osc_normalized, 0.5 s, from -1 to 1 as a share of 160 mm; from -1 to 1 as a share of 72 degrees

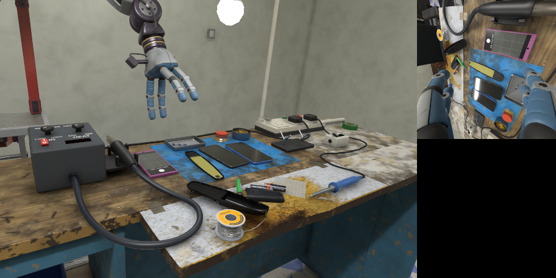R 740 482 146, 49 10 -86, -85 -17 -50, 126, tips 18 -74 147, 18 74 147, -18 74 147, -18 -74 147. Camera 1404 160 315, -79 53 -33, 53 84 7

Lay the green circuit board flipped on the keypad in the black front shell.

done
